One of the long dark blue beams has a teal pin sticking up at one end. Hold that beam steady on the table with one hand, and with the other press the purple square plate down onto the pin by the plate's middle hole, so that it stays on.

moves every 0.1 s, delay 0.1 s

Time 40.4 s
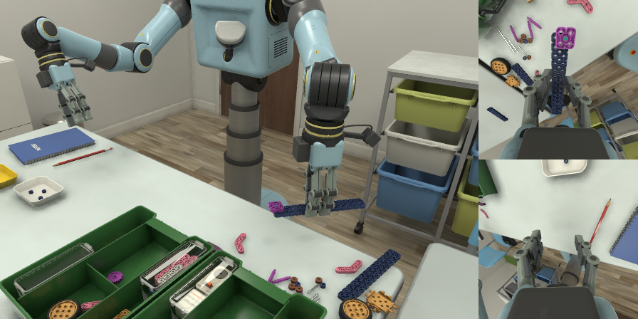C527 R396589480533591473430543557059e418565559 L534598396499600501483499599025e552560471

R500519501e499520498 L500518500e501520499
R501526500e500528499 L500525500e502526499
R500525500e500527499 L500525500e502525499
R500522501e500526499 L501522501e502524499
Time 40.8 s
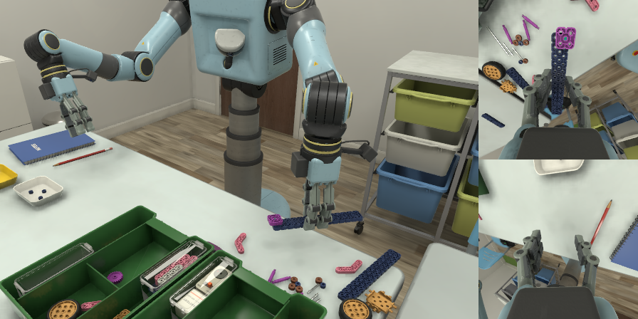C527 R396598480533591474430542558060e418573558 L534607396499600501483499599025e553567470

R500518501e499524498 L500517501e503523498
R501510500e499520497 L500510500e502519497
R500501500 L500502500
hold
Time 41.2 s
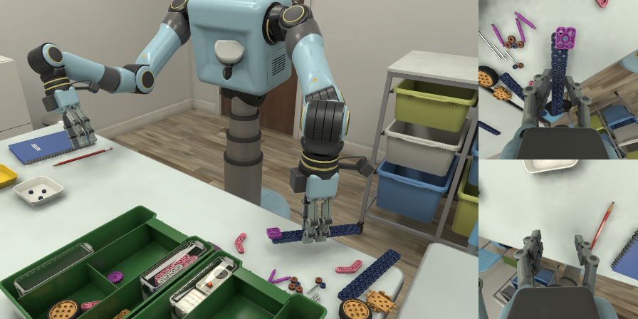C527 R396605480533591474430542558059e418583557 L534613396499600501483499599025e554577470

hold
hold
hold
L500503493
